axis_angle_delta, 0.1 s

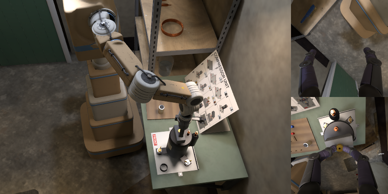R 296 -592 1071, 1 0 -100, -37 -93 0, 14, tips 0 -15 146, 0 15 146. L 40 355 727, 7 6 -100, -69 -72 -9, 126, tips 0 74 146, 0 -73 147. Base. Camera -41 -1059 2181, 17 52 -84, 97 -25 4

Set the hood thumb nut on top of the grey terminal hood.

right position: 0.1 0.0 -0.2; rotation: 0.18 -0.98 0.13 0.1; gripper: 0.1; thumb: 0.0 1.6 -0.7; index: 0.0 -2.2 -1.0
left position: 0.0 0.0 0.0; rotation: -1.00 0.02 0.00 0.1; thumb: 0.0 0.1 0.0; index: 0.0 0.0 0.0
base: 0.0 0.0 0.0
